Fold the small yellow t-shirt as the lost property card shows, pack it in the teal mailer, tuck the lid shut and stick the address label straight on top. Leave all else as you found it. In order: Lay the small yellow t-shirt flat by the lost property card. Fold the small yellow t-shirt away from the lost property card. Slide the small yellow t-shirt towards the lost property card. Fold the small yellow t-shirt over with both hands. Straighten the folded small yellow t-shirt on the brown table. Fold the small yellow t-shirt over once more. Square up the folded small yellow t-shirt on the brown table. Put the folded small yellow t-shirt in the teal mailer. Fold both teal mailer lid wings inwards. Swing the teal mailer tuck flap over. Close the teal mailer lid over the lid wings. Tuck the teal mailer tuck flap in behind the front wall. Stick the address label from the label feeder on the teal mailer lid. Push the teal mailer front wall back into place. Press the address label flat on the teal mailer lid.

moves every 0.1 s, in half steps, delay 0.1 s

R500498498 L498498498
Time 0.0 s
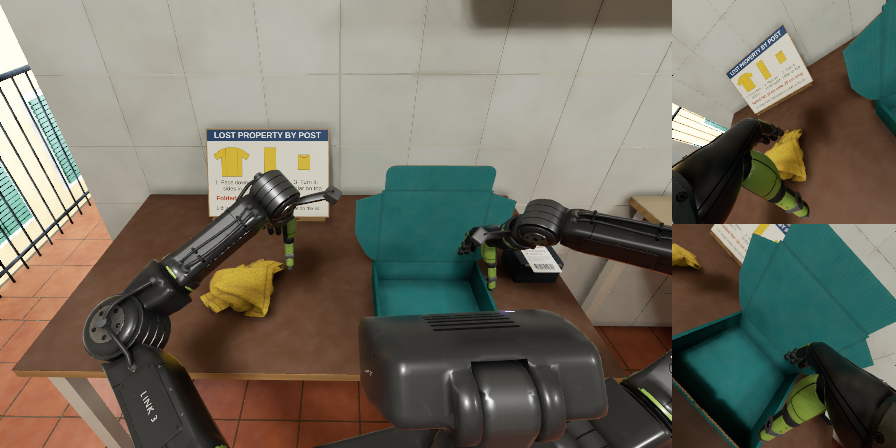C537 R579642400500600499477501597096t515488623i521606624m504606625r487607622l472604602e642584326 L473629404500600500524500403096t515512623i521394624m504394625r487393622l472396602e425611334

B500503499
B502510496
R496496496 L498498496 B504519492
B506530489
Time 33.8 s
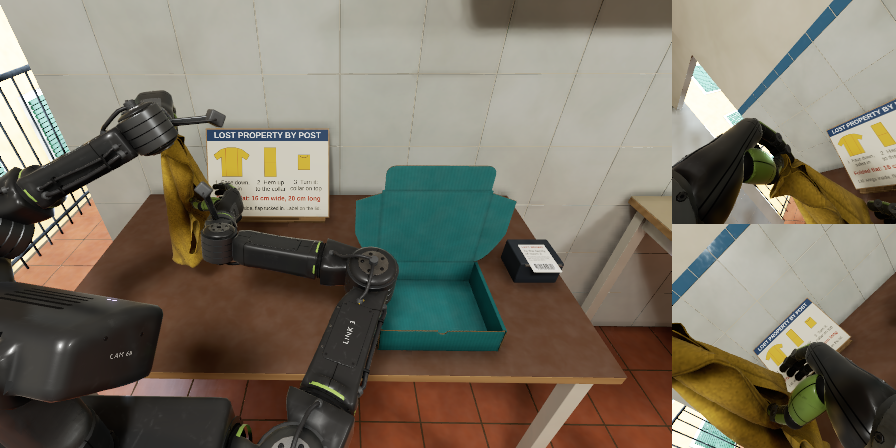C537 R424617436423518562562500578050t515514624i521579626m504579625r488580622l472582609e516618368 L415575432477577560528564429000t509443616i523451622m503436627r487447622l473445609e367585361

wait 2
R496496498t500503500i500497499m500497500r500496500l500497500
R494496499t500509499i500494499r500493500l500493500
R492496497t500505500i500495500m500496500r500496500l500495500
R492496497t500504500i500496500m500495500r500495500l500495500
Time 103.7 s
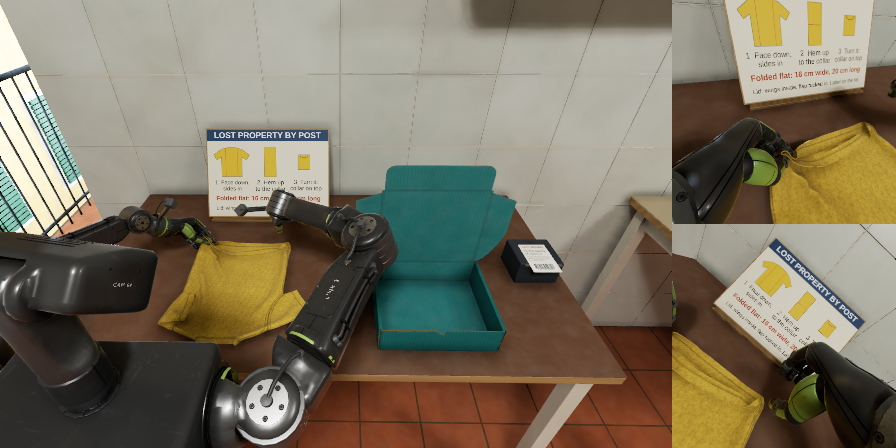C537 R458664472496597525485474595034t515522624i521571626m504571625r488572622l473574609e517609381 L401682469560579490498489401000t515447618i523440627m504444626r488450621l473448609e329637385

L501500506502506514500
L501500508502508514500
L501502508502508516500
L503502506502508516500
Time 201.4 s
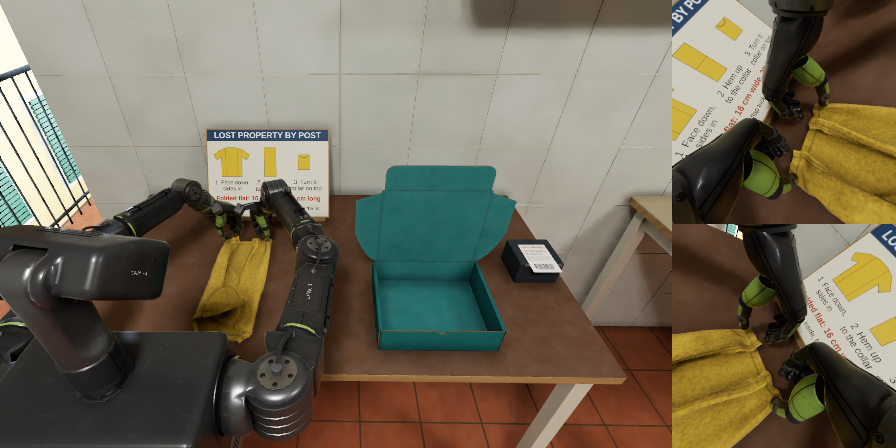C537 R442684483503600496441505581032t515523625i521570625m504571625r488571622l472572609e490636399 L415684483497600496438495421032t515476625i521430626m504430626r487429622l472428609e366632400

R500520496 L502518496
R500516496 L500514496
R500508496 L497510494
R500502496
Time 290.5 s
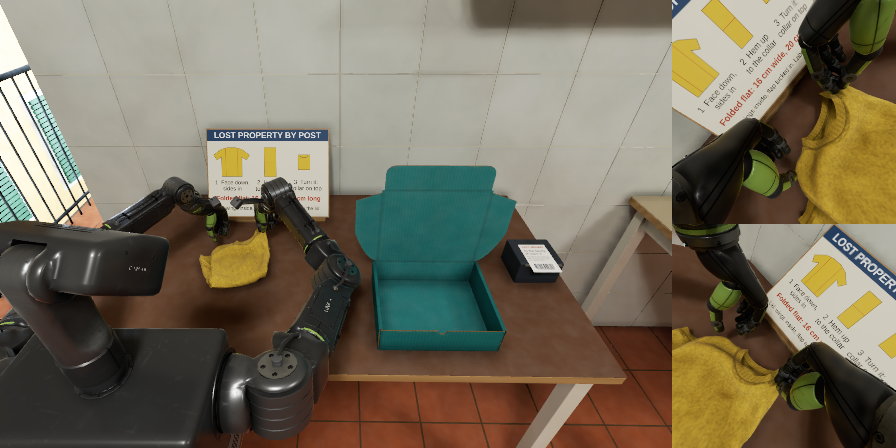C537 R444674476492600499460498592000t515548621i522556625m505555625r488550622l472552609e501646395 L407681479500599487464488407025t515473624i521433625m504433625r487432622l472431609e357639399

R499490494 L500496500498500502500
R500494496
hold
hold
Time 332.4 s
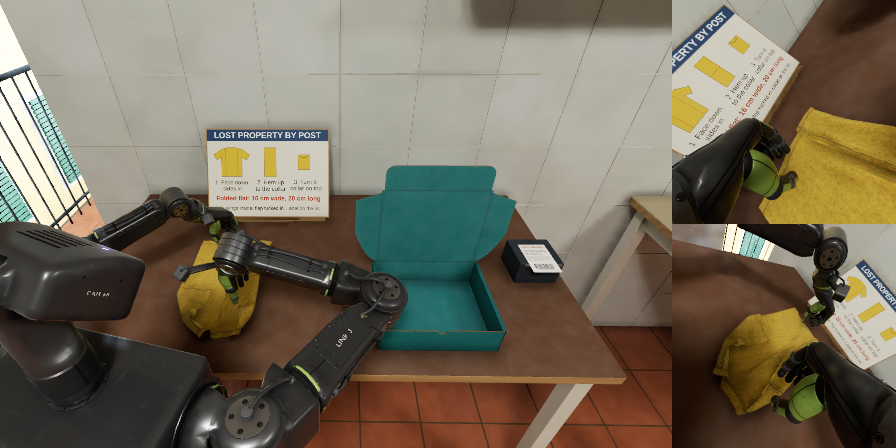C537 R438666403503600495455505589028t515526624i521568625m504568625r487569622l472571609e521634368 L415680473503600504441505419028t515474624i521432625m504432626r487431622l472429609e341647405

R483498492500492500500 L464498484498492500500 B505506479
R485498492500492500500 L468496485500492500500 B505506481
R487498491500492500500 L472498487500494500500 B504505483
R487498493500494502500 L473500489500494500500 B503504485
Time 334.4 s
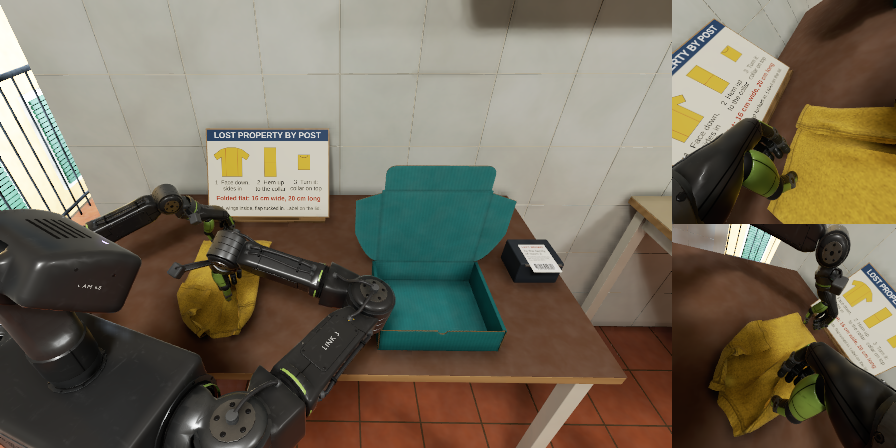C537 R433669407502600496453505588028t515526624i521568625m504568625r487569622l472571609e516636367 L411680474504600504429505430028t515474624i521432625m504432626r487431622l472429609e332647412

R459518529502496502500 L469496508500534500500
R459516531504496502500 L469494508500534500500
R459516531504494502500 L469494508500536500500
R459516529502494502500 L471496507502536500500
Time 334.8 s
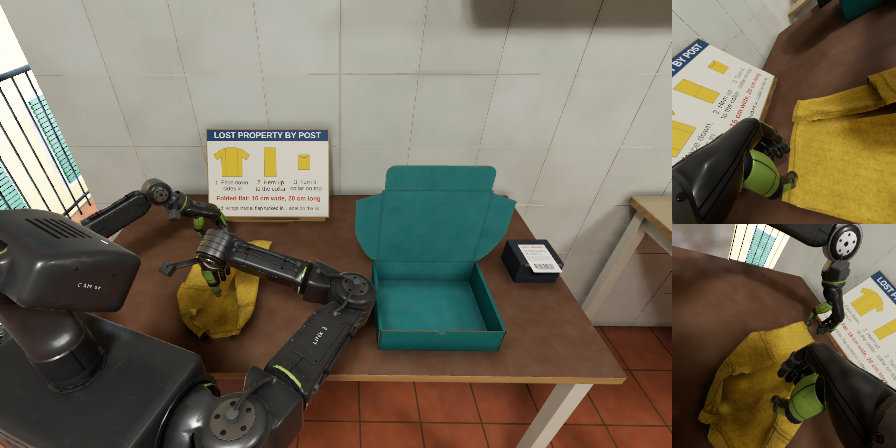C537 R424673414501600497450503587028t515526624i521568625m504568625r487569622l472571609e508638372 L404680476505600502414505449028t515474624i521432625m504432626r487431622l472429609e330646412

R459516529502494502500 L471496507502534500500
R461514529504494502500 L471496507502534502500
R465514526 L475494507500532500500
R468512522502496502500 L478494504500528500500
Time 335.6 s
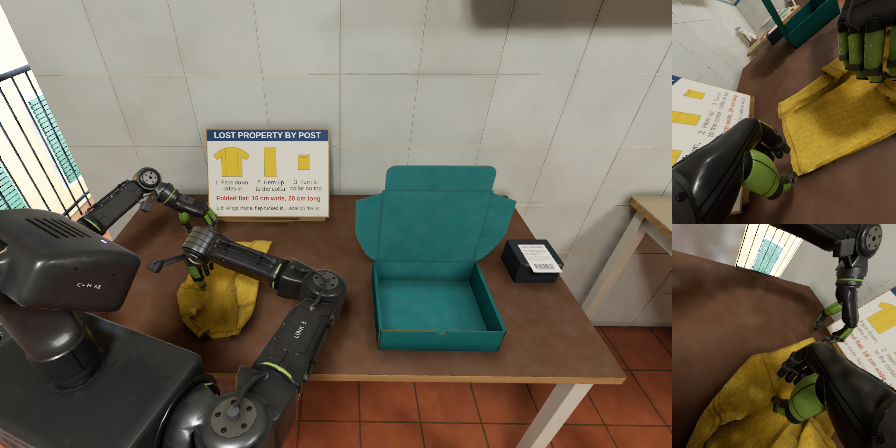C537 R409679426501600500444501583028t515526624i521568625m504568625r487569622l472571609e494642378 L394680479506600500401506490028t515474624i521432625m504432626r487431622l472429609e335645414

hold
R502496498500500502500
R500498498 L502498498
R500504498e502496500 L502504496
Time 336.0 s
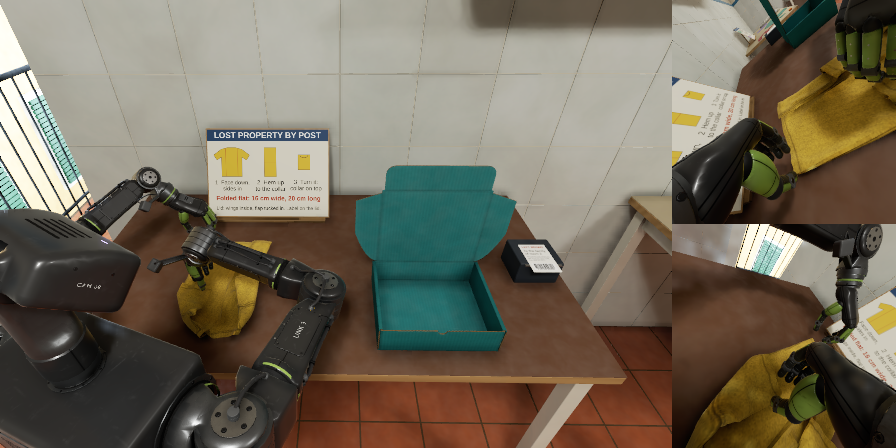C537 R408679426500600500444500583028t515526624i521568625m504568625r487569622l472571609e493642378 L393680480505600501401505491028t515474624i521432625m504432626r487431622l472429609e335645414

R500512498 L503510492
R500518498 L503518492
R500524496 L503524492
R500526496 L501528494
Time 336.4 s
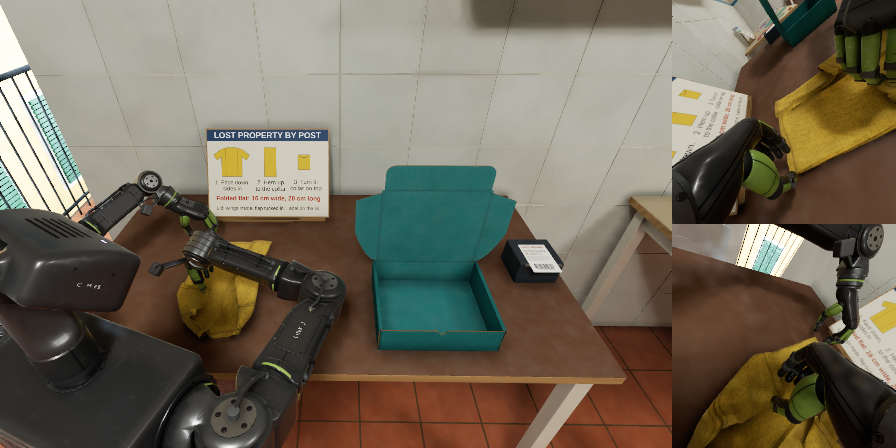C537 R408682426500600500444500583028t515526624i521568625m504568625r487569622l472571609e493643378 L394682479505600501401505491028t515474624i521432625m504432626r487431622l472429609e335646414

R502526498 L502526496
R502520498 L502522498e500502500
R502510498 L502514498
R500504498
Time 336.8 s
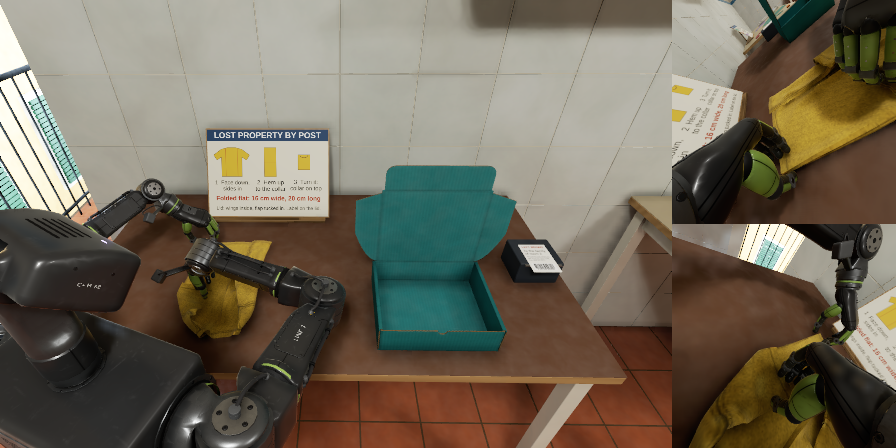C537 R408688426500600500444500583028t515526624i521568625m504568625r487569622l472571609e493646377 L394689478505600501401505491028t515474624i521432625m504432626r487431622l472429609e334649413

hold
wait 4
R504498496
Rm500501500 L502496498
hold
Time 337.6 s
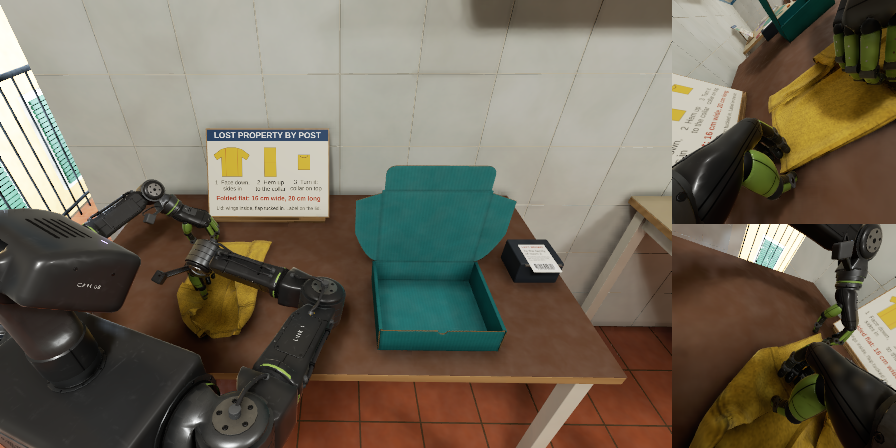C537 R408688426500600500444500583028t515526624i521568625m504568625r487569622l472571609e493646377 L394689478505600501401505491028t515474624i521432625m504432626r487431622l472429609e334648413

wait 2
L502498496
R502500498 L502500496
L502502498
R502502498 L502504498
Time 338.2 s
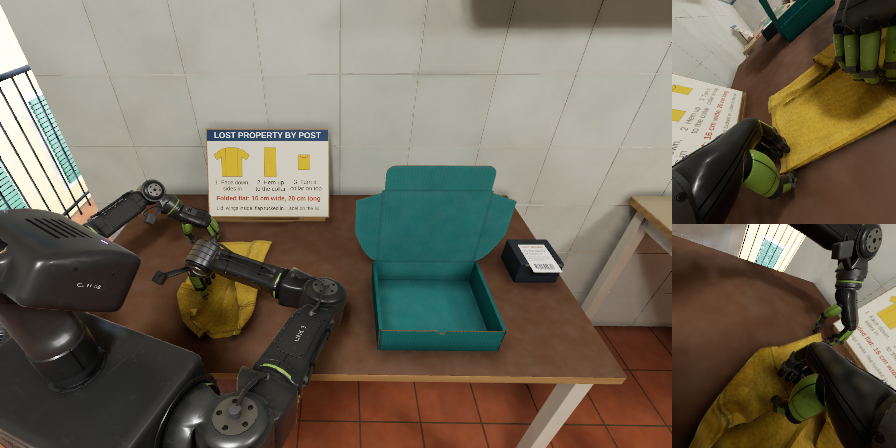C537 R408689426500600500444500583028t515525624i521568625m504569625r487569622l472571609e494646377 L394689478505600501401505491028t515474624i521432625m504432626r487431622l472429609e334649413

Rt501505499i500497499m500498499r500494500l500494500 L502504498t500497500i500501500m500502500r500506500l500506500
Rt502517496i500491498m500495499 L500504498t501487498i500506499m500504499
Rt503528491i499485496m500492498 L502506498t502477493i500512497m500507498
R500502500t503527490i499486496m500492498r500497500l500498500 L502504498t503472490i500514496m500508497r500503500l500503500
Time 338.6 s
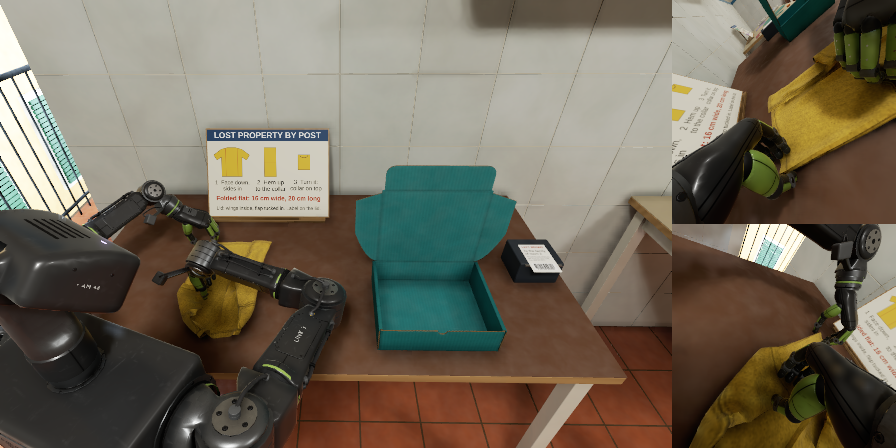C537 R408689426500600500444500583025t515528624i521567625m504568625r487566622l472568609e494647377 L394690478505600501401505491027t515474624i521432625m504433626r487434622l472432609e334649413

Rt501513495r500497500l500497500 Lt499509502i500496501m500498501r500497500l500496500
Rt500503499i500496499m500498500r500496500l500496500 Lt498520506i500491503m500494502r500496500
R502500496t500499501i500497500r500496500l500496500 L500502498t498523506i500490503m500492503
Rt499496502i500499501m500499501 Lt499511502i500492502m500494502
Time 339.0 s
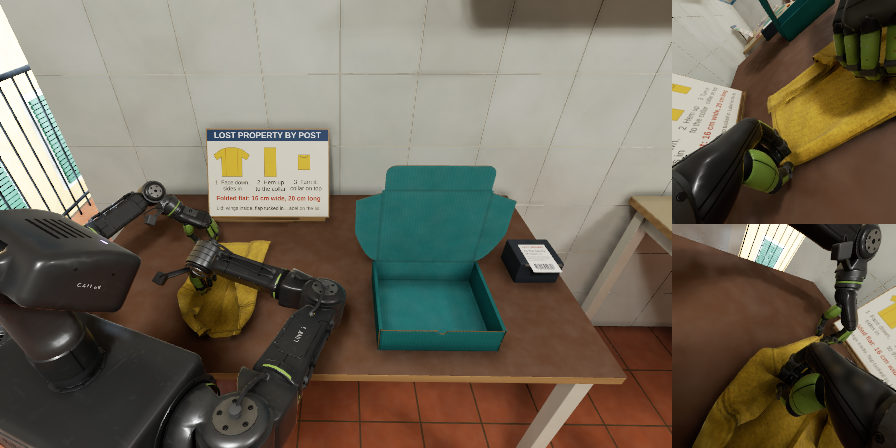C537 R408689426500600500444500583001t517544620i520559623m504561623r487561622l472563609e493647377 L394690478506600501401506491014t516465623i521437624m504436624r487435622l472432609e334649413

R502502498t499494503m500500501r500498500l500498500 L500506498t499509501
Rt499495502m500500501r500498500l500498500 Li500498500
Rt499496502r500498500l500498500
R502504498t500496501i500501501m500500501r500498500l501498500 Lt500507502i500501500m499500500
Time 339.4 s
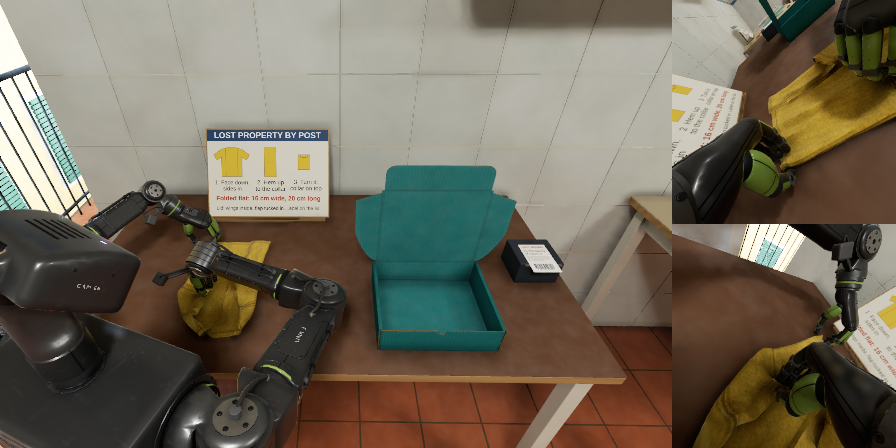C537 R408689426500600500444500583005t516539622i520558624m504561624r487558622l472560609e494647377 L395690478506600501401506491026t515472624i521430626m504431626r487433622l472431609e334649413

Rr500499500 L498504498t500499500i500505499m500502499r500505500l500506500
Rt500495501i500503501m500502501r500503500l500503500 Lt502484496i500513497m500506498
R502502498t499493502i501506501m500504501r500507500l500507500 Lt503469488i499520494m501510497r500505500
Rt499492502r500508500l500507500 Lt504465484i499520493m501511496
Rt499492501i501507501m500504501l500506500 Lt502483492i499511496m500507498r500503500l500503500
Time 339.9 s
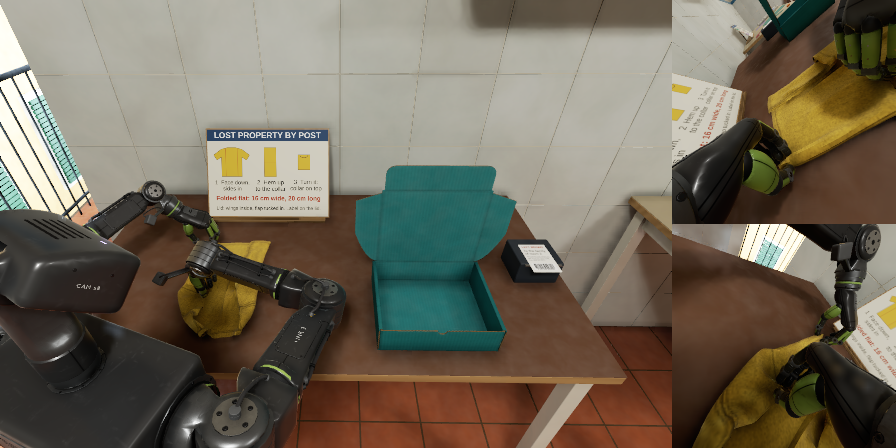C537 R408689426500600500444500583009t515536623i521559625m504561625r487559622l472561609e494647377 L394690478505600501401505491004t516458620i521442624m504437624r487438622l472436609e334649413

Rt500492501i500506501m500504501 Lt501493498i500507498m500502500r500503500
Rm500504501 L502502498t500500501i500504500m500499502r500504500l501504500
Rt500494501 Lt500504502i500502500r500503500
R502502498i500504500m500503501 Lt499505502i500502500r500503500l500503500
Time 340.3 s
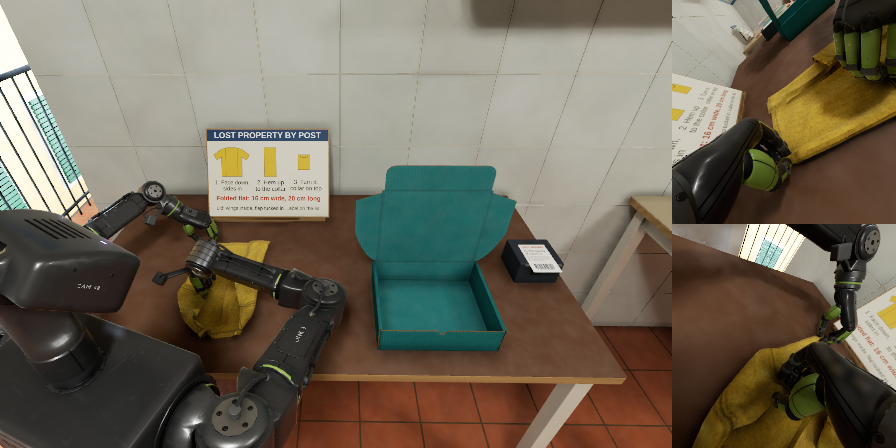C537 R408689426500600500444500583018t515530624i521564625m504563625r487565622l472567609e494647377 L394690478506600501401506491000t516455620i521442624m504441623r487441622l472440609e334649413

Rm500503501 L500504498t500505502i500501500
Rt501505499i500498499m500500501r500494499l500494500 Lt500504502i500500501
Rt502518495i500490498m500496499 Lt500505502i500498501m499498501r500497500l500497500
Rt503531488i499483495m500492497 L500506496t500507502i500495501m499496501r500494500l500494500
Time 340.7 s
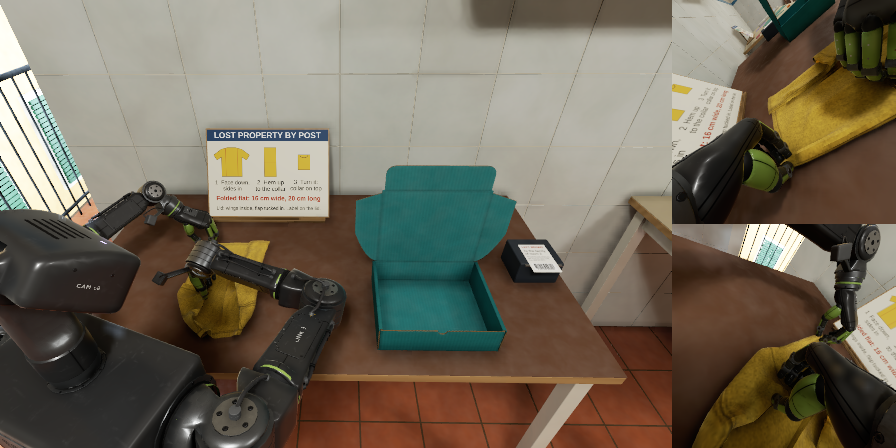C537 R408689426500600500444500583020t515529624i521565625m504564625r487564622l472566609e494647377 L394690478506600501401506491004t516461622i521443624m505442624r487444622l472442609e334649413

Rt504533483i499481493m500491496 Lt499507502r500493500l500493500
Rt502520491i499488496m500494498r500499500l500498500 L500504498t499508501i500494501m500496501
Rt502513494i500491497m500496499 Lt500509502
R502502498t501508497i500493498m500497500r500498500l500498500 Lt500509502i501496501
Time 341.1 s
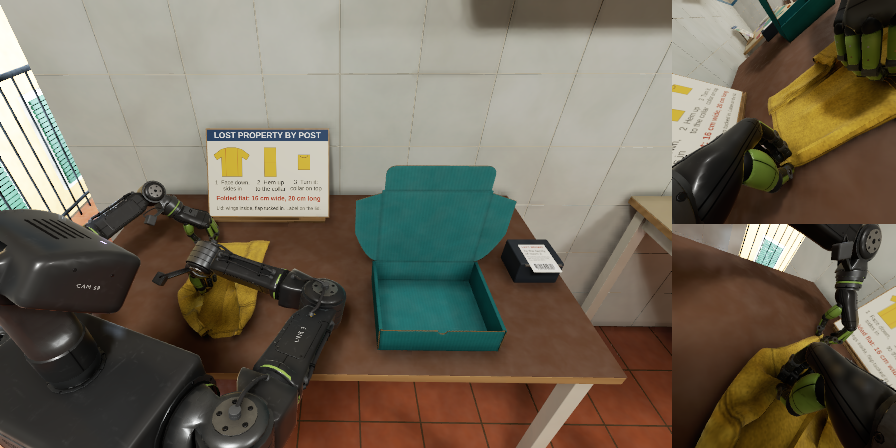C537 R408689426500600500444500583001t516544620i520558624m504560623r487559621l472561609e494647377 L394690478506600501401506491009t515463623i521440625m504439624r487438622l472436609e334649413

Rt500504499i500494499m500498500r500497500l500498500 Lt500508502m500498502
Rt500501500i500496499m500499500
Rt500499501i500498500 Lt500508501m500499501
Rt500498501m500500501 L498506496t500498499i499503499m500502499r500506500l500506500
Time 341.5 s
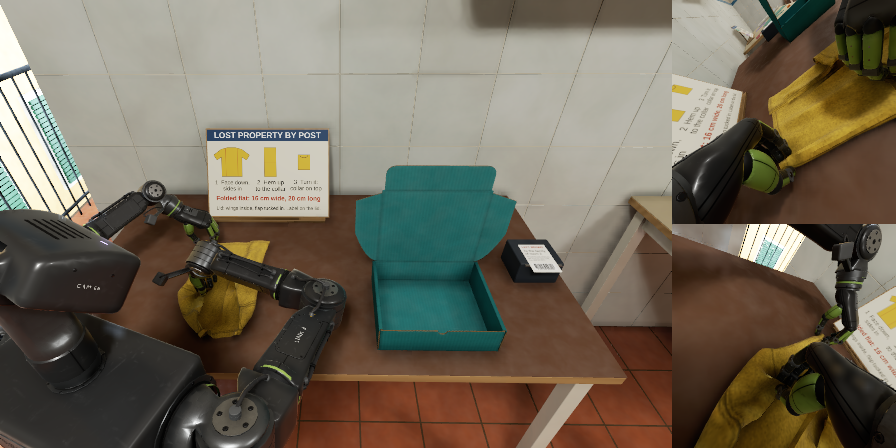C537 R408689426500600500444500583002t516542622i521558624m504559624r487556621l472558609e494647377 L395690478506600501401506491016t515467624i522436626m504437626r487437622l472435609e335649413

Rt499496501i500500501r500502500l500502500 L498504496t501486496i499509497m500505498
Rt499494502i500502501m500501501r500504500l500504500 Lt503474491i499515495m500507497
Rt499493502i500503501r500505500l501505500 Lt504467484i499518493m501509496
Rt500500501i501500500m500501500r500497500l501497500 L500502498t504470482i499517492m501508496r500501500
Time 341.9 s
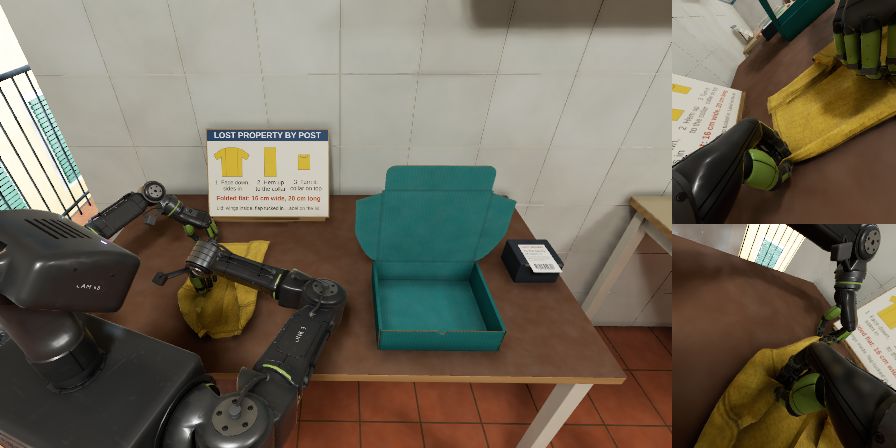C537 R408689426500600500444499583005t515538623i521557625m504559624r487558621l472561609e494647377 L394690478505600501401505491000t516457621i521443624m504442623r487443622l472441609e334649413

R502502498t501509498i500496499m500498500 Lt504471483m500507497r500501500l501501500
Rt502516494i500492497m501496499 Lt504473485i500517493r500502500
Rl500497500 L500504498t504476487i501517494m500506498l500502500
Rt501509496i500494498r500498500 Lt504479489i501515495r500502500l500502500
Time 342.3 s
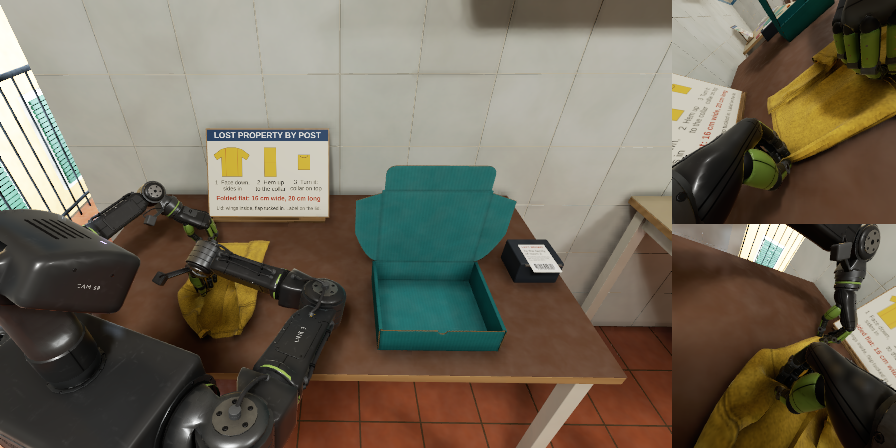C537 R408689426500600500444500583001t516541623i521556624m504558624r487555621l473557610e494647377 L394690478506600501401506491000t515455621i520442624m504444623r487444622l473442609e334649413

Rt500506498i499496499m500498500 Lt502483492i500513496m501504499r500502500l500502500
Rt501514494i499492497m500496499 Lt503479489i500516494m500506498l500502500
Rt503525487i499486494m500493497 L500504498
Rt505535480i499480491m500490496 Lt505469482i500521491m500509496r500501500
R502504498t505536478i499479490m500490495 Lt505467480i499522490m501509496
Rt506537477 Lt506467479i500523490
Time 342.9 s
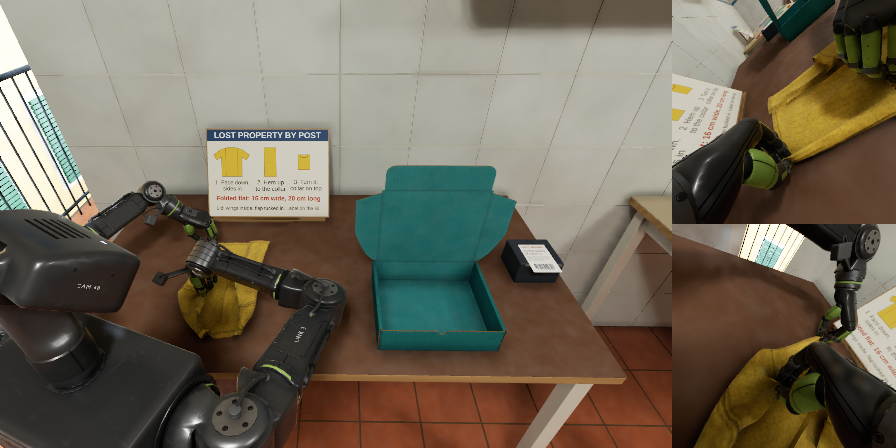C537 R408689426500600500444500583000t516541623i521556624m504557624r487553621l473556610e494647377 L394690478506600501401506491000t515456621i519442624m503445623r487446622l472445609e334649413

R502502498t506537477i499477490m501489496r500499500l500499500 Lt507467479
Lm501509496r500501500l500501500
Rt506537477m501489495l500498500 Lt504467479i497524489
Rt506539476i498476488m501488494r500498500
Rl500498500 Lm500509496r500501500l500501500
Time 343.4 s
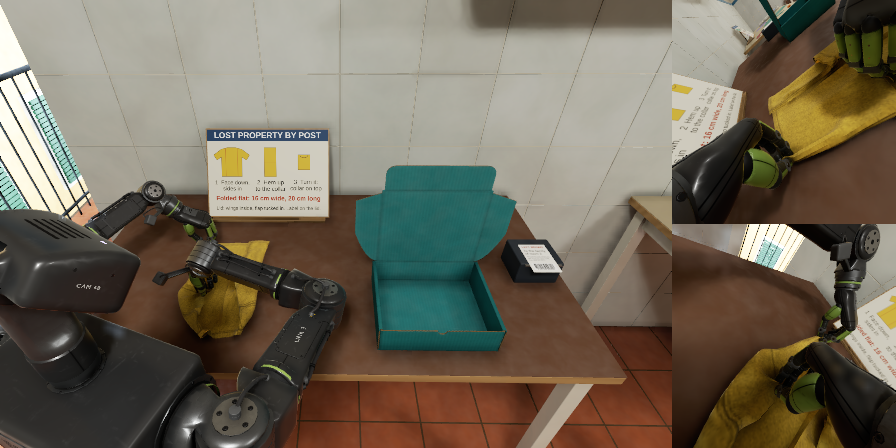C537 R408689426500600500444500583000t516542623i521556625m504556625r487553621l473555610e494647377 L394690478506600501401506491000t517454621i523442625m504446623r487447622l472445609e334649413

Li497525489
Lt505467479
Lr500501500l500501500
R500500498 L502502498t505466478i498525488
R500494496 L502496498498500504500i498526488
